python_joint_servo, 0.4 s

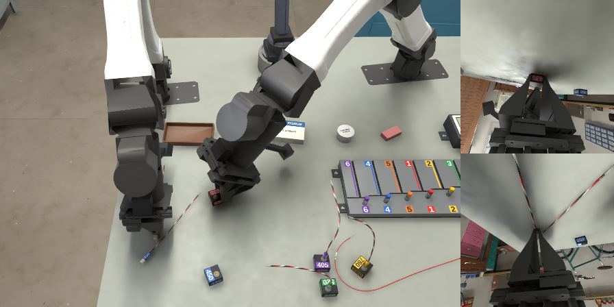R joints -1 7 124 21 92 4, 411 -306 14, 46 -4 -89, 9 100 0, 6. L joints 56 43 77 22 79 -14, 354 -176 14, 18 -61 -77, 96 28 1, 24. Camera 786 -217 692, -61 8 -79, 13 99 -1
right.servo_j([-0.009, 0.125, 2.165, 0.372, 1.606, 0.069])
right.gripper.move(0.006)
left.servo_j([0.979, 0.742, 1.342, 0.385, 1.379, -0.247])
left.gripper.move(0.024)

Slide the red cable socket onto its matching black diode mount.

right.servo_j([-0.015, 0.091, 2.125, 0.451, 1.597, 0.086])
right.gripper.move(0.000)
left.servo_j([0.973, 0.715, 1.332, 0.398, 1.379, -0.256])
left.gripper.move(0.014)
